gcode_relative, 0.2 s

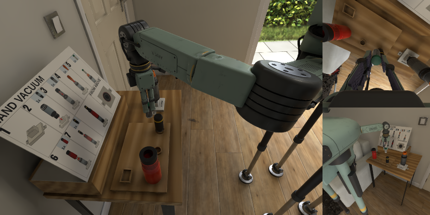R 727 -135 205, 0 1 -100, 20 -98 -1, 25. Base. Camera 742 353 618, -10 -74 -67, -98 20 -8

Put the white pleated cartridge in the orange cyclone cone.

G91 G1 X-5.9 Y-29.0 Z34.8 A0.0 B0.0 C0.0 S21.5
